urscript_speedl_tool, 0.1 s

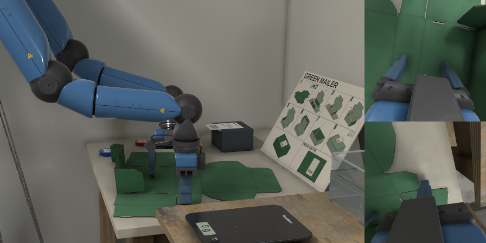R 10 504 1297, 0 100 0, 0 0 -100, 0. L -32 509 1510, 0 86 -50, -100 0 1, 92. Base. Camera 1379, 0 23 97, 100 0 0

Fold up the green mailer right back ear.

speedl(in_tool([0.000, 0.000, 0.000, 0.00, 0.00, 0.00]), a=5) # right
rq_move(255) # right
speedl(in_tool([0.000, 0.000, 0.000, 0.00, 0.00, 0.00]), a=5) # left
rq_move(0) # left
set_base([0.000, 0.000, 0.00])
